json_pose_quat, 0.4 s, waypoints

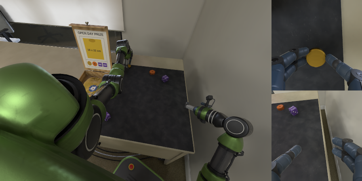R 563 -31 159, 69 33 -65, 43 -90 0, 62, tips 0 -40 145, 12 39 147, -12 39 147. L 719 572 52, -2 2 -100, 98 18 -1, 34, tips 0 26 145, 12 -24 146, -12 -27 147. Base. Head 35 52. Camera 96 46 717, 50 36 -79, 58 -81 0
{"right": {"position": [0.563, -0.031, 0.159], "rotation": [0.094, -0.884, -0.201, -0.411], "gripper": 0.062, "thumb": [0.000, -0.040, 0.145], "index": [0.012, 0.039, 0.147], "middle": [-0.012, 0.039, 0.147]}, "left": {"position": [0.719, 0.572, 0.052], "rotation": [0.015, -0.638, -0.770, -0.003], "gripper": 0.034, "thumb": [0.000, 0.026, 0.145], "index": [0.012, -0.024, 0.146], "middle": [-0.012, -0.027, 0.147]}, "base": [0.000, 0.000, 0.000], "head": [0.619, 0.900]}

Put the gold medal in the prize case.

{"right": {"thumb": [0.000, -0.040, 0.146]}, "left": {"position": [0.598, 0.504, 0.109], "rotation": [0.008, -0.631, -0.776, -0.023], "gripper": 0.019, "thumb": [0.000, 0.016, 0.143], "index": [0.012, -0.017, 0.144], "middle": [-0.012, -0.017, 0.145]}, "head": [0.616, 0.901]}
